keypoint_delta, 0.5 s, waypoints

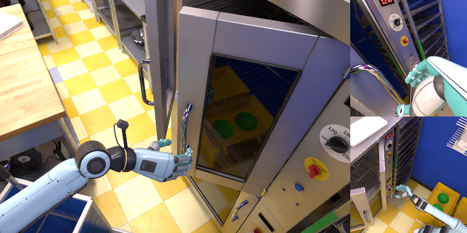R 8 650 412, 44 56 70, 85 1 -53, 54, tips 18 20 148, 25 92 149, 5 91 149, -15 93 145, -33 94 130. Camera 1930, 0 77 64, 100 0 0

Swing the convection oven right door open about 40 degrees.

R471491450509502499511502485t500499500i500499500m500499500r500500500l500500500
